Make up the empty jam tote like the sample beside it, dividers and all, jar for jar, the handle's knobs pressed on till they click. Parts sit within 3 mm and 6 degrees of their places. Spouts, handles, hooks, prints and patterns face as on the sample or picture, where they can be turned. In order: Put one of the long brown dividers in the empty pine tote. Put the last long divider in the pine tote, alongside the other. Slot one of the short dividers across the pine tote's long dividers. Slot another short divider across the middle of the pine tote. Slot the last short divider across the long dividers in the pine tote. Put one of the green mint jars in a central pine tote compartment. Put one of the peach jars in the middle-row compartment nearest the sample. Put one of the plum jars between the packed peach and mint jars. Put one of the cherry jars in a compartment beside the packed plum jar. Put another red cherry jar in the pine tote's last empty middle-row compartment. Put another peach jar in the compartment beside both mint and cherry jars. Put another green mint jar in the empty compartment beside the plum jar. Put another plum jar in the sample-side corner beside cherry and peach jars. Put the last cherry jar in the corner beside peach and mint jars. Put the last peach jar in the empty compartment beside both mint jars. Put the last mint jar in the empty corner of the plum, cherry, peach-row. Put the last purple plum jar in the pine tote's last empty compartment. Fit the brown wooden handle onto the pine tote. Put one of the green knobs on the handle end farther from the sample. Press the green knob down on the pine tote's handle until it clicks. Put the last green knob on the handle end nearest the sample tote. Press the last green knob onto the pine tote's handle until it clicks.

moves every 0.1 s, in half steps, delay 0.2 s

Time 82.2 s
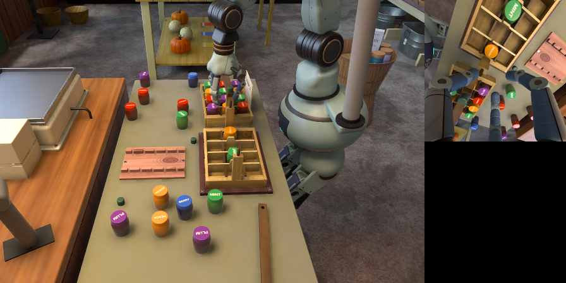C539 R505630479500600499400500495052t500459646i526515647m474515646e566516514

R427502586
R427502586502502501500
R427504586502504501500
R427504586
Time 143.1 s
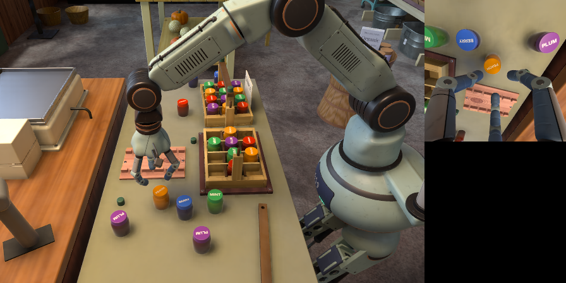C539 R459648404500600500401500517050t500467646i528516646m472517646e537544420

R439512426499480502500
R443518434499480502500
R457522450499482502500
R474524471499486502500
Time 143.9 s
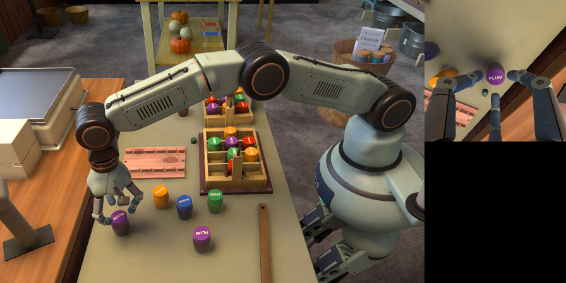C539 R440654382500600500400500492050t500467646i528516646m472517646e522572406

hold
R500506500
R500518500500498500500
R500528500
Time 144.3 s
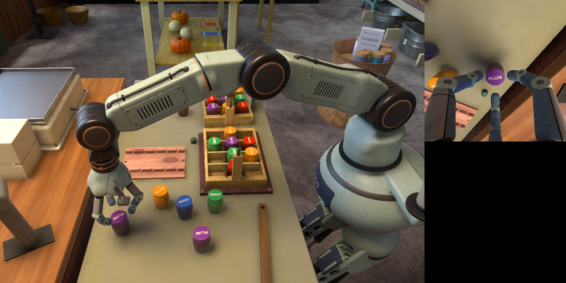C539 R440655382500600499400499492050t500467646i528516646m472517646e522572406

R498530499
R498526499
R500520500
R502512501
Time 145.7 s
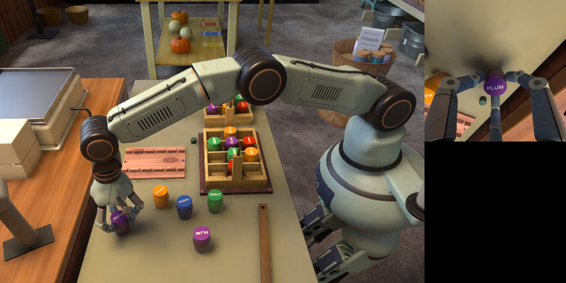C539 R441662382500600499400500491040t500472646i524514646m476514646e521575406

Rt500510496i487493494m513492494
Rt500517492i478488488m521487488
Rt500519492i476486487m523486487
R500492500500504500500t500518492i477487487
R500482500500512500500
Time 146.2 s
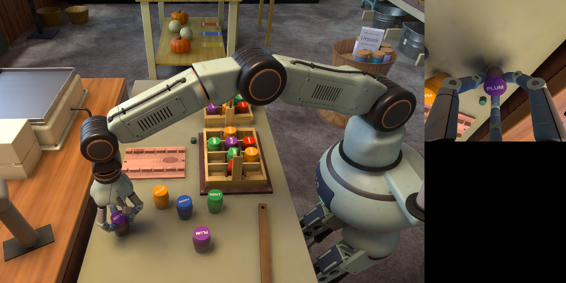C539 R441662382500600499400500491035t500475646i522512646m478513646e521575406

R502464501500522500500
R503444502500532500500
R509428508500538500500
R517420518500540500500
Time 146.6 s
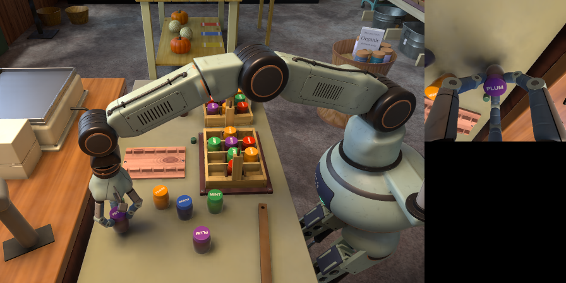C539 R441657382500600499400500504034t500475646i521512646m478513646e521573406

R527422528500540500500
R536430536500540500500
R544438546501540498500
R553452554499540497500
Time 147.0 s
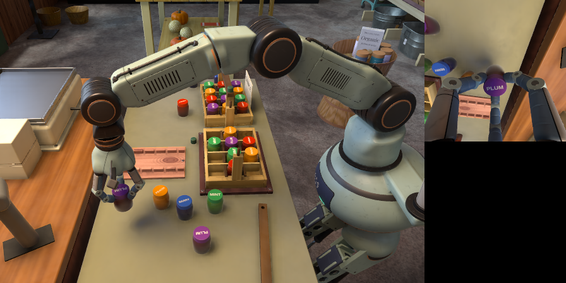C539 R445640386499600499406499534034t500475646i521512646m478513646e526561409

R558468557498540499500
R561478560500540500500
R563486564501540498500
R563492564501540498500
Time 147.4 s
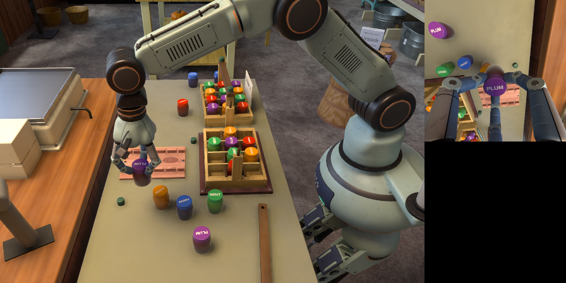C539 R457631398499600499420500560034t500475646i521512646m478513646e537544416

R561496564501538498500
R561498564501538498500
R563498564501540498500
R563498564500540500500
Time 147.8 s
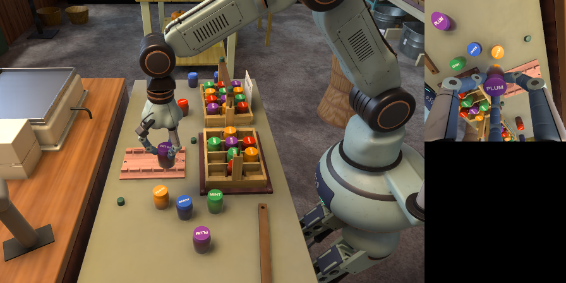C539 R471630412499600500442500582034t500475646i521512646m478513646e549533423

R563498564498540499500
R563500564499540497500
R562500562501540498500
R562498562501540498500
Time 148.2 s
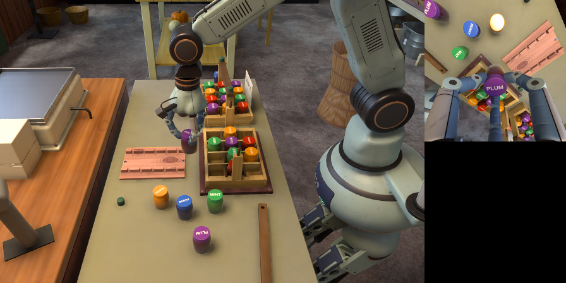C539 R485630426499600499470501595034t500475646i521512646m478513646e560525428

R562498562501538498500
R563498564501540498500
R562500562501540498500
R563500564501540498500
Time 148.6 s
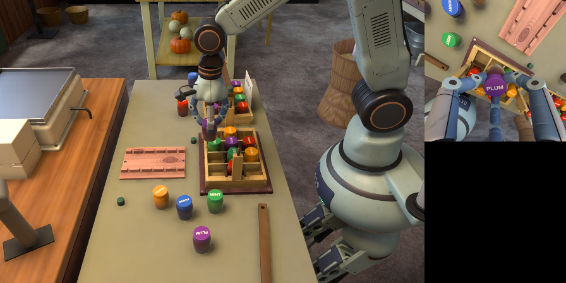C539 R499630440499600499499501600034t500475646i521512646m478513646e570520432

R563500564501540498500
R563502564501540498500
R562506562501538498500
R560510561501538498500
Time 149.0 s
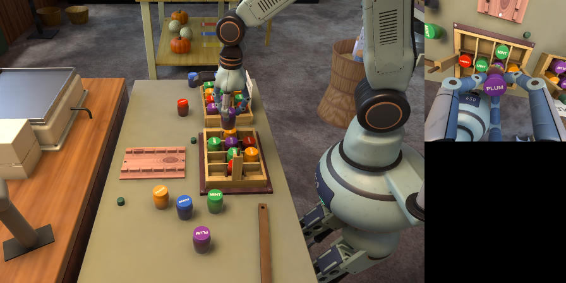C539 R513630454500600499530501595034t500475646i521512646m478513646e579516433

R555520558503534499500
R549538549503526499500
R533554534500516500500
R514564514500508500500
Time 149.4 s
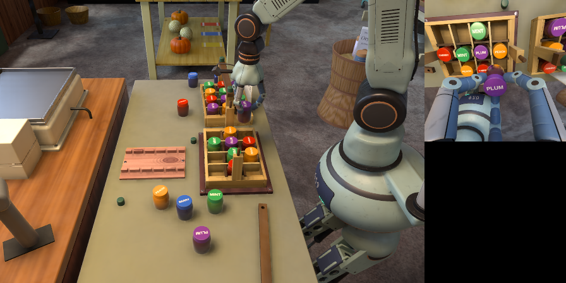C539 R525634467499600500555501584034t500475646i521512646m478513646e584515434

R501558503
R498542499
R501524498
hold
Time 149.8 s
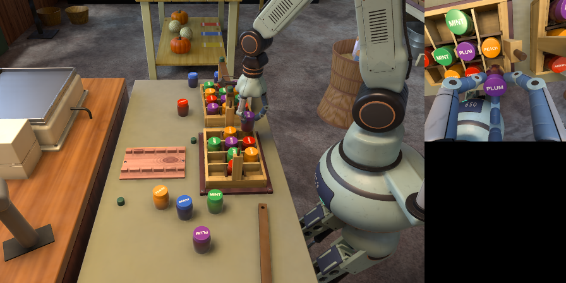C539 R528646470500600499559501580034t500475646i521512646m478513646e577517439

hold
hold
hold
R499504502500498500500i478488488m523488488
R497508501
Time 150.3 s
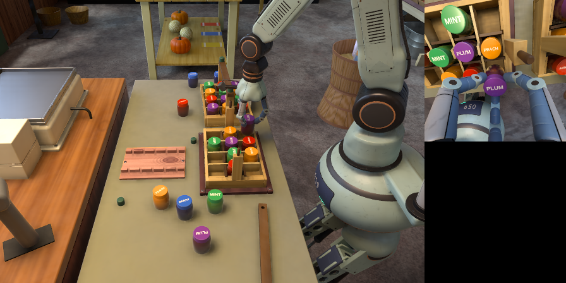C539 R529648470500600500559500581034t500475646i521512646m478513646e575518440

R497510501
R500514500
R500516500
R500518500
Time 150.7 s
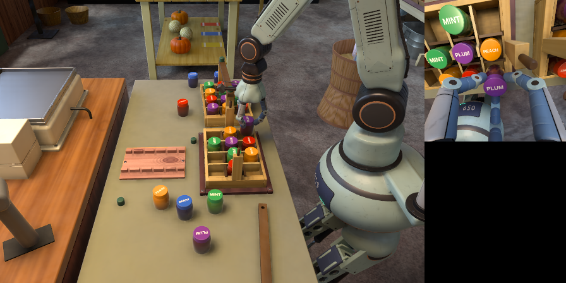C539 R528650470499600500558500581034t500475646i521512646m478513646e574519440

R500522500
R500526500499500502500
R500526500
R503524499
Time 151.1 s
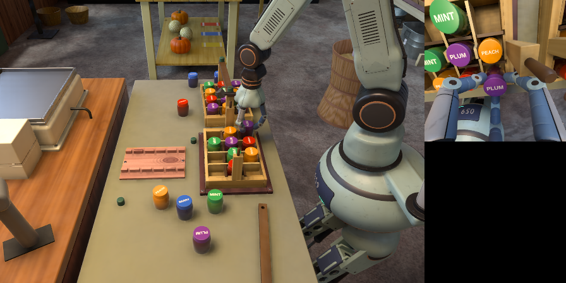C539 R528655470499600500558501581034t500475646i521512646m478513646e570520442

R501516498
R500508500
R500504500
hold
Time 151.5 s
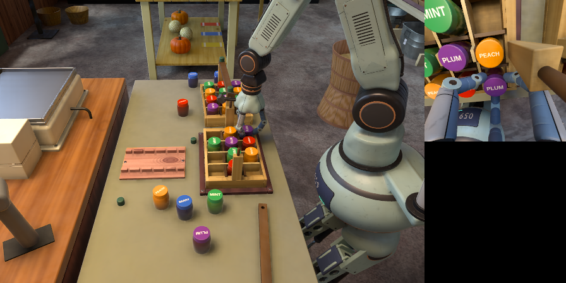C539 R528659470499600499558501581034t500475646i521512646m478513646e567522444

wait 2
Rt500509497i488494495m512493495
Rt500501500i499500500m501500500
Rt500498500i502501500m498501500
Rt500496500i503502500m497502500
Rt500496500i503502500m497502500
Rt500497500
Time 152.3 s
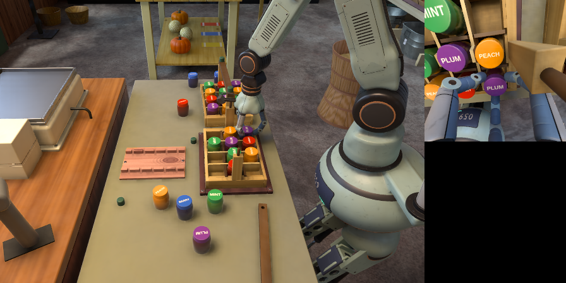C539 R528660470499600499558501581039t500473646i523514646m476514646e566523445

Rt500498500i503502500m498501500
Rt500498500m498501500
Ri502501500
hold
R500494500t500499500
R500480500
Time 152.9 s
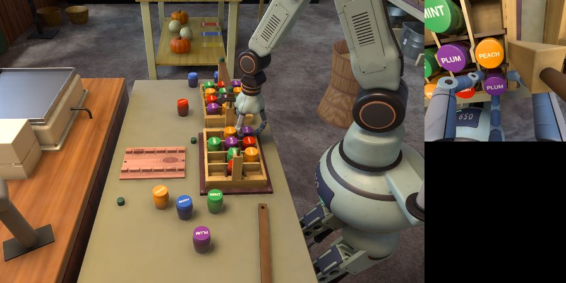C539 R528660470499600499558501581048t500468646i527516646m472516646e566523445

R499456502500498500500i501500500
R499432502500496500500
R491414506501492498500
R479404517501490498500
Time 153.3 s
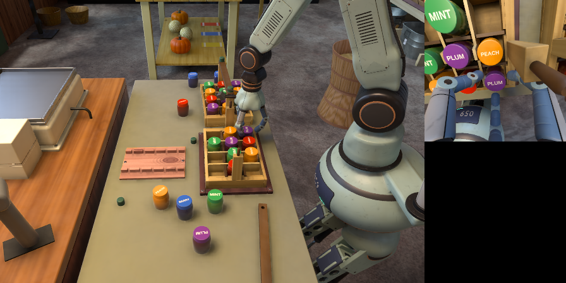C539 R528655470499600499558501582049t500467646i528516646m472517646e570521443

R459414533500488500500
R441430550500488500500
R427448560500486500500
R420466567500486500500
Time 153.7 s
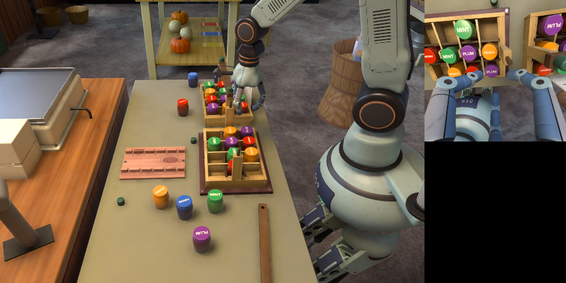C539 R523635474499600500552501586049t500467646i528516646m472517646e579517438

R416482569500488500500
R415492571500488500500
R415500571500486500500
R415508571502486501500
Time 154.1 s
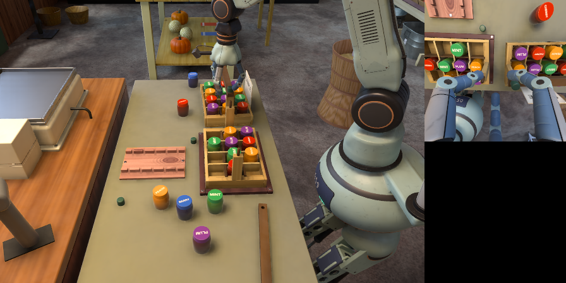C539 R507627488499600499543501590049t500467646i529516646m472517646e569521445

R416518569502486501500
R419530569502488501500
R426548561502488501500
R434568552502486501500
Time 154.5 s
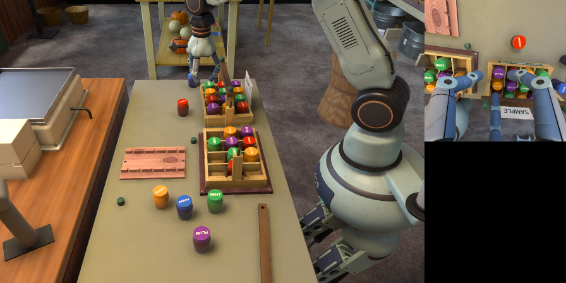C539 R488628503500600499533501594049t500467646i529516646m472517646e554533457

R449580541501486503500
R468586527501488503500
R484574513503490502500
R493554503502492501500
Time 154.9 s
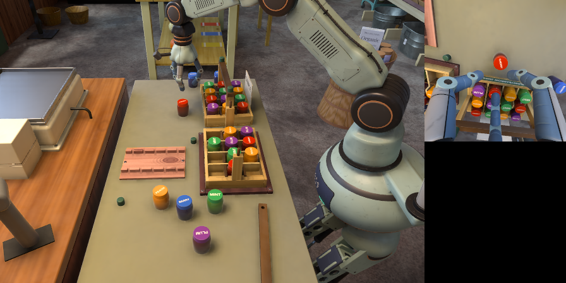C539 R474642515501600499524501597049t500467646i529516646m472517646e541551468

R498530499501494503500
hold
hold
R500500500
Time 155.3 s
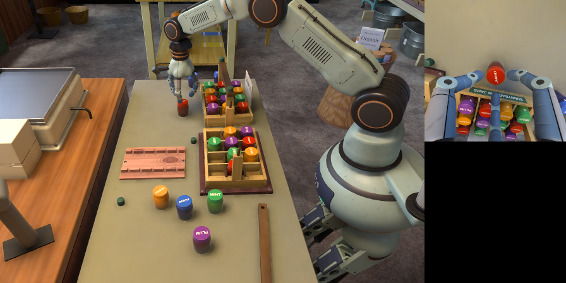C539 R472654517500600500518500598049t500467646i529516646m472517646e537557470

hold
R500506500
R500518500
R499528502
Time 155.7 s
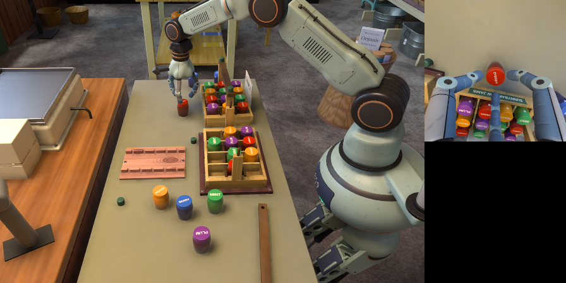C539 R472654517499600500518500598049t500467646i529516646m472517646e537557470

R499532502501498498500
R500526500
R500518500500500500500
R500510500
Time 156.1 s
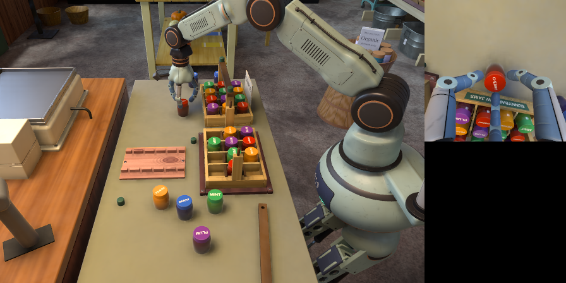C539 R472660517500600500517500599049t500467646i529516646m472517646e536560471

R500504500
hold
hold
Rt500504500i496498500m504497500
hold
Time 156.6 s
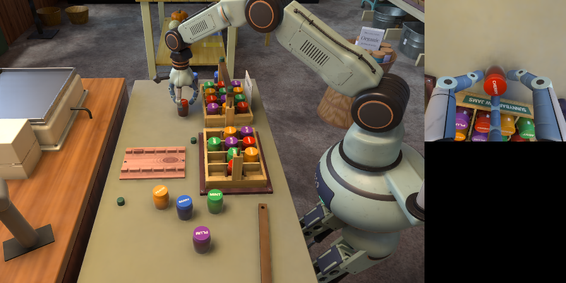C539 R472662517500600500517500599049t500467646i529516646m472517646e535561472

Rt500504500i496498500
Rt500504500i496498500m504498500
Rt500504500i496498500m504498500
Rt500504500i496498500m504498500
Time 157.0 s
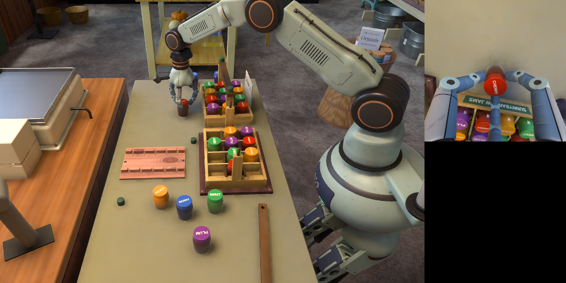C539 R472662517500600500517500599041t500472646i525514646m476514646e535561472

Rt500503499i496498498m504497498
Rt500510496i486492494m514492494
Rt500517492i478487488m522487488
Rt500519492i476487487m524486487
R500498500t500518492
R500488500500492500500
R501472498500484500500
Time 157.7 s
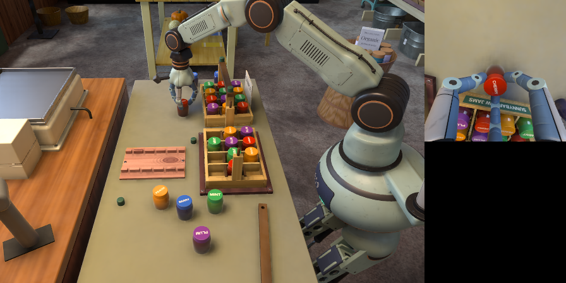C539 R472662517500600500517500599034t500475646i522512646m478513646e535561472

R503452495500474500500
R508434488500466500500
R519426472500464500500
R528428454500464500500
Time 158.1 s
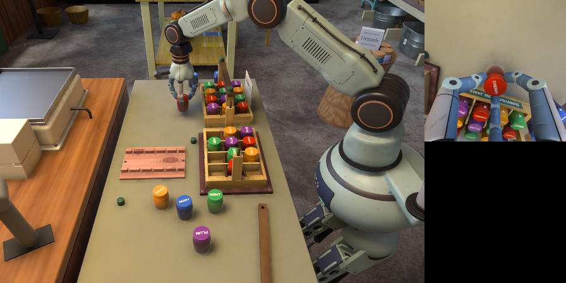C539 R472655516500600500502500600034t500475646i522512646m478513646e537558470

R536444438498464499500
R543460428498462499500
R546476423500462500500
R549486419500464500500
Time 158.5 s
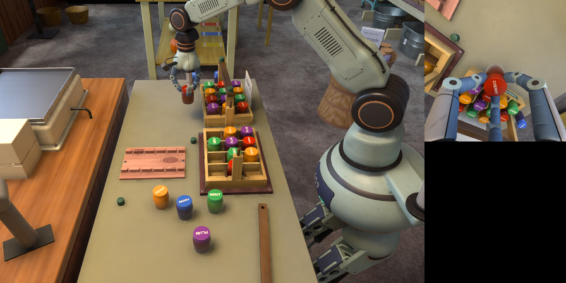C539 R479641505499600500474500597034t500475646i522512646m478513646e544544463

R550496418499464497500
R550502418499464497500
R549508419498464499500
R546516423498462499500
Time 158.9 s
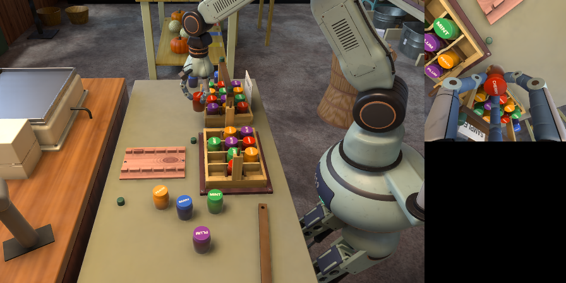C539 R489639488499600500448499586034t500475646i522512646m478513646e553532452

R540528433498462499500
R531536449498466499500
R518534469500472500500
R509526487500480500500
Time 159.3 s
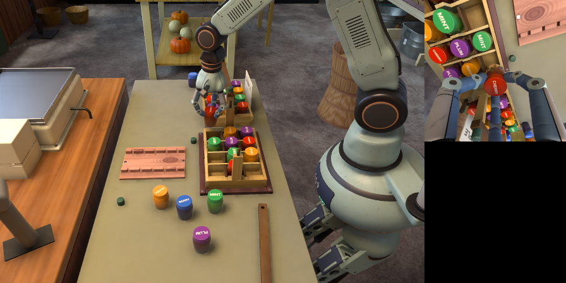C539 R499644472499600500426500568034t500475646i522512646m478513646e560526444

R502514497
R500504500498498499500
R500500500
hold
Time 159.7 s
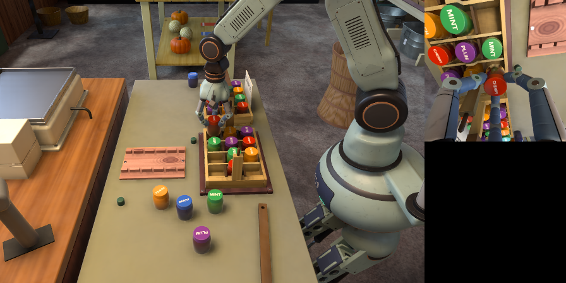C539 R501648469500600500419500558034t500475646i522512646m478513646e559526443

hold
R500502500
R498506499499502497500
R498510499
R499514502
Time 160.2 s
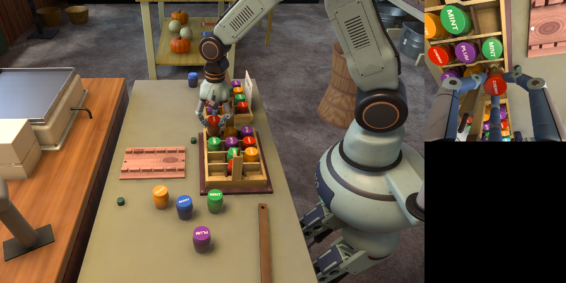C539 R501649469500600499419500558034t500475646i522512646m478513646e559526443

R502516501
R500518500
R498522499
R500526500
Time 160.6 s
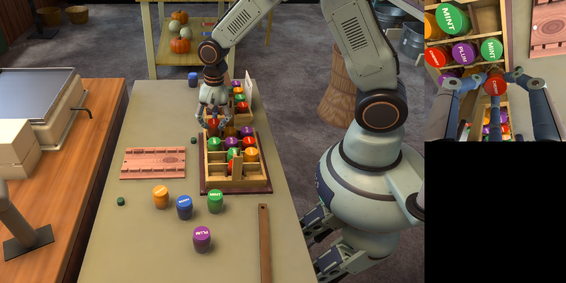C539 R501652469501600499419502559034t500475646i522512646m478513646e557528444

R502526501
R500524500
R500516500
R500510500
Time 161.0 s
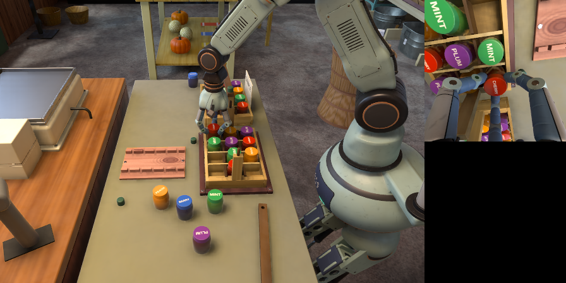C539 R501657469501600499419501559034t500475646i522512646m478513646e553530445

hold
hold
hold
Rt500509497i488494495m512493495
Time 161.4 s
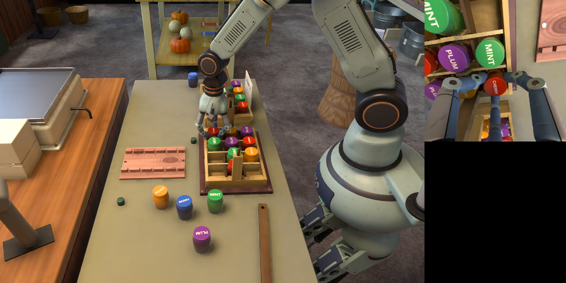C539 R501660469501600499419501559034t500475646i522512646m478513646e552531446

Rt500501500i499500500m501500500
Rt500498500i502501500m498501500
Rt500496500i503502500m497502500
Rt500494500i505503500m495503500
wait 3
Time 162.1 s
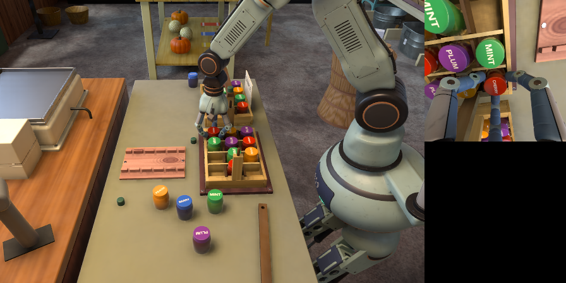C539 R501660469501600499419501559043t500470646i525515646m474515647e552531446

R500494500
R500480500
R495466489500498500500
R484454470500494500500
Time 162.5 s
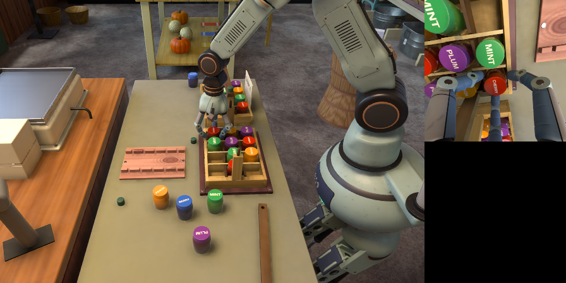C539 R501659469501600499419501559049t500468646i528516646m472517647e552531446

R470456447500490500500
R457470424500486500500
R449482411500482500500
R446490407499480502500
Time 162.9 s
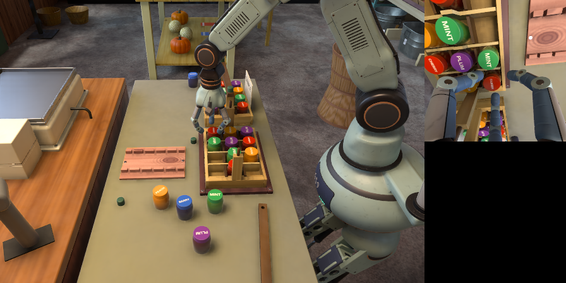C539 R497651463501600499417501555050t500468646i528516646m471517647e556528442

R448496408499482502500
R449500406499482502500
R449502406499482502500
R448502405499480502500
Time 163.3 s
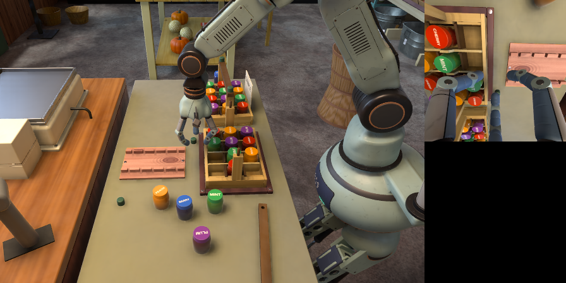C539 R486648443501600500410500543050t500468646i528516646m471517647e552530434

R448504408497482501500
R446506407499482502500
R452512413499482502500
R456518421499482502500
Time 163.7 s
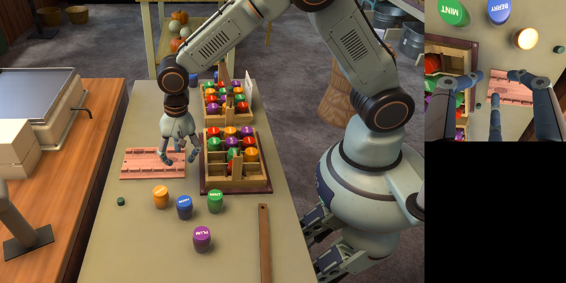C539 R474648422500600500405500530050t500468646i528516646m471517647e545535427

R466522439499484502500
R480524465499488502500
R492518487499492502500
R498508496
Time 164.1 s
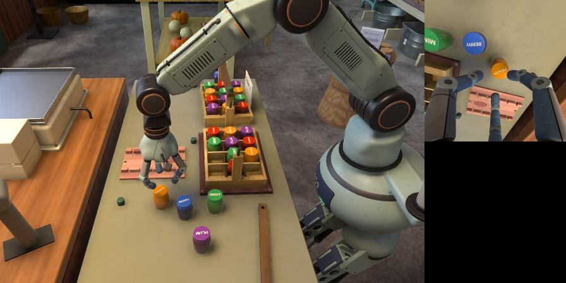C539 R465652405500600500402500517050t500468646i528516646m471517647e538543419

hold
hold
hold
R500512500500498500500
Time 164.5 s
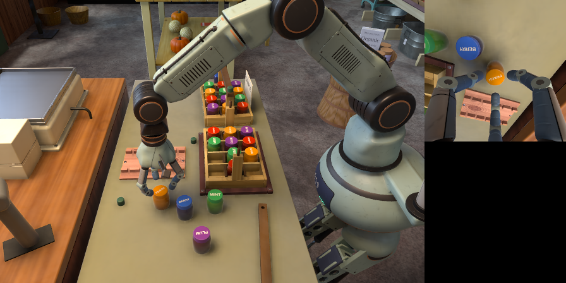C539 R464654403499600499401499514050t500468646i528516646m471517647e536545418

R500524500
R500532500
R500530500
R500524500
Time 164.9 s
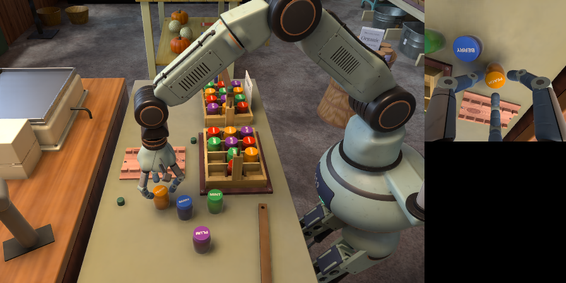C539 R464658403499600499401499513050t500468646i528516646m471517647e535546418

R502516501
hold
R500502500
hold
